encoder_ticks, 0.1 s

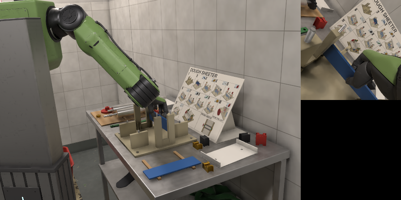R joints -26 43 122 -88 66, 305 -413 82, -19 -15 -97, 66 -75 -2, 1, tips 15 36 124, 21 53 125, 4 52 125, -12 48 122. Torso joints 856. Base. Camera -879 -559 533, 95 14 -28, 13 -99 -6
1757,2543,3442,1043,2801,1,15,36,124,21,53,125,4,52,125,-12,48,122,856,0,0,2048

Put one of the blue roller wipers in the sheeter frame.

1760,2536,3439,1039,2792,0,15,48,120,20,45,122,4,50,124,-12,47,121,856,0,0,2048
